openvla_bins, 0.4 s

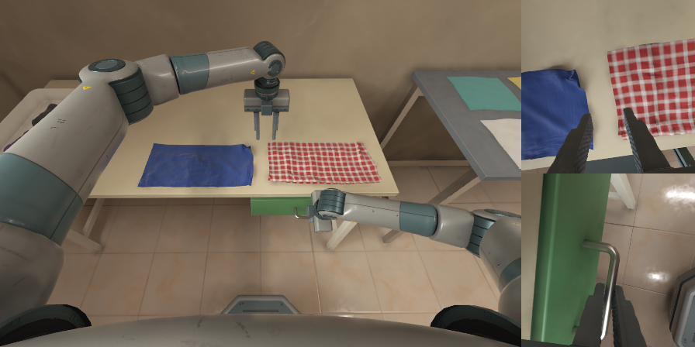R 195 168 861, 0 33 94, 2 94 -33, 12. L 18 -131 773, 0 57 82, 100 0 0, 43. Base. Head 0 55. Camera 1501, 0 -57 -82

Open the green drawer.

128 130 127 128 128 128 0 128 128 128 128 128 128 85 128 128 128 128 128
